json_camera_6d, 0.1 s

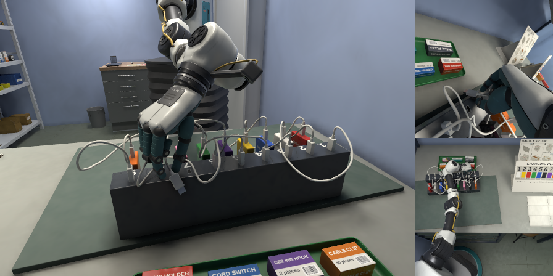R -66 52 414, -8 93 36, -65 22 -73, 6, tips 15 32 125, 16 62 126, 6 44 74, -10 40 66, -21 40 59. Base. Camera 347, -2 -92 -39
{"arm": {"position": [-0.066, 0.052, 0.414], "rotation": [0.756, 0.288, -0.587, -0.650, 0.224, -0.726], "gripper": 0.006, "thumb": [0.015, 0.032, 0.125], "index": [0.016, 0.062, 0.126], "middle": [0.006, 0.044, 0.074], "ring": [-0.010, 0.040, 0.066], "little": [-0.021, 0.040, 0.059]}, "base": [0.000, 0.000, 0.000]}

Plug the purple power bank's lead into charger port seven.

{"arm": {"position": [-0.065, 0.053, 0.413], "rotation": [0.756, 0.288, -0.587, -0.650, 0.225, -0.726], "gripper": 0.006, "thumb": [0.015, 0.032, 0.125], "index": [0.016, 0.062, 0.126], "middle": [0.006, 0.044, 0.074], "ring": [-0.010, 0.040, 0.066], "little": [-0.021, 0.040, 0.059]}, "base": [0.000, 0.000, 0.000]}
